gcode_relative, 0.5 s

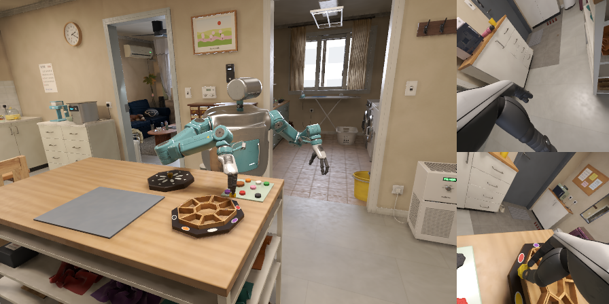R 595 -266 924, 0 0 -100, 96 -27 0, 1, tips 15 35 124, 16 59 125, 7 44 67. L 332 386 816, -19 0 -98, -98 0 19, 96, tips 15 12 123, 21 -106 124, 4 -106 125. Base. Camera 1414 -609 1337, -89 36 -28, 39 92 -4

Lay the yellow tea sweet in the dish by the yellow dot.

T1 G91 G1 X0.0 Y0.0 Z0.0 A0.0 B0.0 C0.0 S0.0
M100 (base) 12.3 7.4 -6.4
